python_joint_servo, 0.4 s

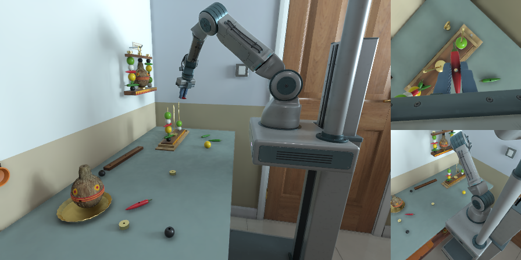R joints 3 46 -49 93 -126 -38 -33, 573 -382 274, 31 -28 -91, -66 -75 0, 15. Torso joints 591. Base. Camera 229 862 434, 20 -94 -28, -98 -21 1
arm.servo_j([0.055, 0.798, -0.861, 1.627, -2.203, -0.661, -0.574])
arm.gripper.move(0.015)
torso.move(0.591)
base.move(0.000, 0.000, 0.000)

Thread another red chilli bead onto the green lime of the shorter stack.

arm.servo_j([0.146, 1.029, -0.935, 1.301, -2.202, -0.787, -0.243])
arm.gripper.move(0.008)
